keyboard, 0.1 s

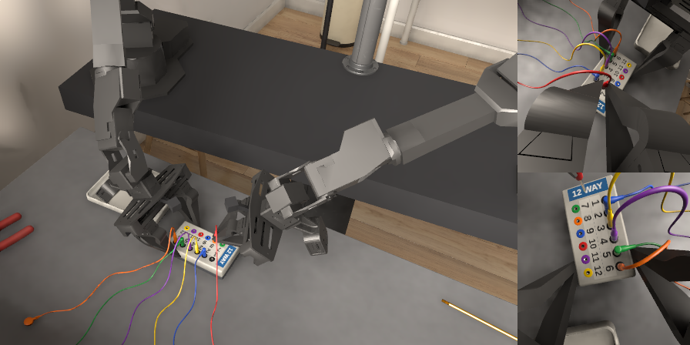R -98 644 475, 46 85 -24, -45 -1 -89, 59. L -33 597 444, -66 75 7, 11 0 99, 4. Camera 1463, 3 71 70, 100 -4 0

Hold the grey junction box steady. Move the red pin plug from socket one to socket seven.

R> x10 L> d3 f2 w4 x4
